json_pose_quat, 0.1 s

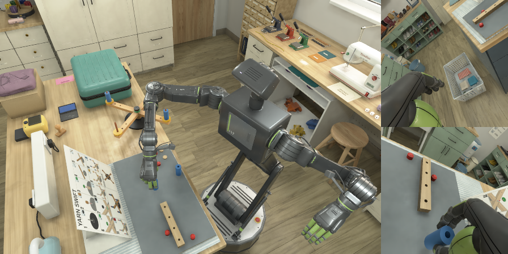R 516 -137 92, -1 0 -100, 68 73 -1, 22, tips 15 28 124, 24 65 125, 6 65 125, -9 40 60, -21 39 54. L 202 476 205, 0 0 -100, -98 17 0, 96, tips 15 12 123, 21 -106 124, 4 -106 125, -13 -107 122, -28 -104 102. Base. Camera 814 460 1150, -46 -52 -72, -75 66 0
{"right": {"position": [0.516, -0.137, 0.092], "rotation": [0.004, -0.365, -0.931, 0.004], "gripper": 0.022, "thumb": [0.015, 0.028, 0.124], "index": [0.024, 0.065, 0.125], "middle": [0.006, 0.065, 0.125], "ring": [-0.009, 0.040, 0.060], "little": [-0.021, 0.039, 0.054]}, "left": {"position": [0.202, 0.476, 0.205], "rotation": [0.000, -0.643, 0.766, 0.003], "gripper": 0.096, "thumb": [0.015, 0.012, 0.123], "index": [0.021, -0.106, 0.124], "middle": [0.004, -0.106, 0.125], "ring": [-0.013, -0.107, 0.122], "little": [-0.028, -0.104, 0.102]}, "base": [0.000, 0.000, 0.000]}

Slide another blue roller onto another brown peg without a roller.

{"right": {"position": [0.512, -0.185, 0.114], "rotation": [0.005, -0.413, -0.910, 0.004], "gripper": 0.008, "thumb": [0.017, 0.038, 0.122], "index": [0.023, 0.058, 0.123], "middle": [0.006, 0.059, 0.123], "ring": [-0.010, 0.040, 0.058], "little": [-0.021, 0.039, 0.053]}, "left": {"position": [0.201, 0.475, 0.205], "rotation": [0.001, -0.643, 0.766, 0.003]}}
